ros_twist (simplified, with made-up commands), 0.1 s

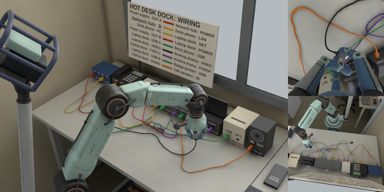R 517 -204 71, 10 6 -99, 85 52 12, 28, tips 0 29 102, 15 10 148, -16 10 148. Base. Camera -504 -884 1179, 59 56 -58, 65 -76 -7

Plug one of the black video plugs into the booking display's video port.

twist: {linear: {x: 0.013, y: 0.084, z: -0.009}, angular: {x: -0.02, y: -0.01, z: -0.48}}
gripper: {position: 0.013}
thumb: {thumb_x: 0.000, thumb_y: 0.000, thumb_z: 0.000}
index: {index_x: 0.000, index_y: 0.000, index_z: 0.000}
middle: {middle_x: 0.000, middle_y: 0.000, middle_z: 0.000}
cmd_vel: {linear: {x: 0.000, y: 0.000}, angular: {z: 0.00}}
